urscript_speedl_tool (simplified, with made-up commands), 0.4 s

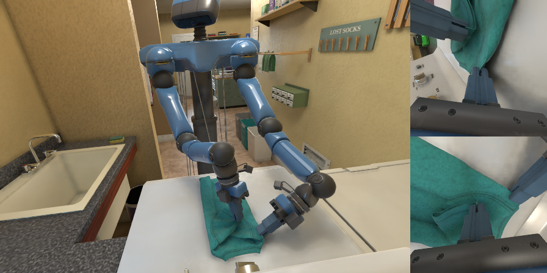R 73 498 465, 19 96 -19, 69 -27 -68, 2. L 137 511 414, -80 57 -18, 57 82 5, 3. Base. Camera 1478, -3 40 91, 100 7 0

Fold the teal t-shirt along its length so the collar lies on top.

right: speedl(in_tool([0.022, 0.016, 0.017, -0.17, 0.01, -0.10]), a=5)
right: rq_move(253)
left: speedl(in_tool([0.000, 0.000, 0.000, 0.00, 0.00, 0.00]), a=5)
left: rq_move(254)
set_base([0.000, 0.000, 0.000])
